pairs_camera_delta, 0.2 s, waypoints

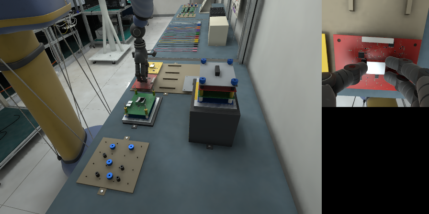R -96 -176 1035, 7 78 62, -21 62 -75, 30, tips 0 -26 177, 15 27 178, -15 27 178. Base. Camera 538, -7 -78 -62

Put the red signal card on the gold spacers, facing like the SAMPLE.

position x=+0 y=+0 z=+0 grip=-16 thumb thumb_x=+0 thumb_y=+15 thumb_z=-5 index index_x=+0 index_y=-11 index_z=-3 middle middle_x=+0 middle_y=-12 middle_z=-3
